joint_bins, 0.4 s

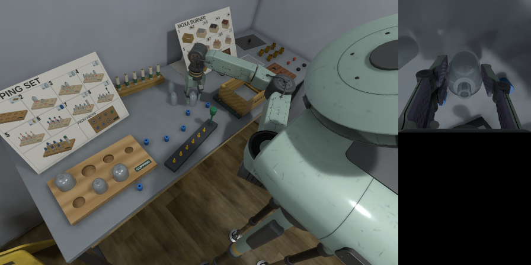R joints 70 96 -84 99 -83 95 -127, 712 -176 864, 0 0 -100, -39 -92 0, 46. Torso joints 618. Base. Camera 164 408 1610, 39 -48 -79, -68 -73 11

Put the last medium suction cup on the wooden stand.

119 140 141 146 144 134 166 86 128 128 128 128
